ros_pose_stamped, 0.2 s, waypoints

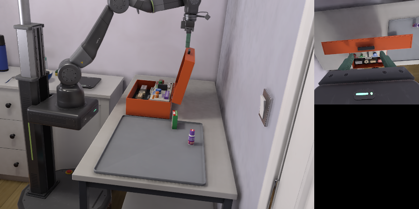R 638 207 1205, 0 0 -100, 10 -99 0, 80. Camera 800 -1412 1511, -17 91 -38, 98 21 6
pose: {position: {x: 0.6377, y: 0.2071, z: 1.2050}, orientation: {x: -0.999, y: -0.050, z: 0.001, w: 0.002}}
gripper: {position: 0.0799}

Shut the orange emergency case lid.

pose: {position: {x: 0.6410, y: 0.2074, z: 1.2016}, orientation: {x: -0.999, y: -0.050, z: -0.002, w: 0.003}}
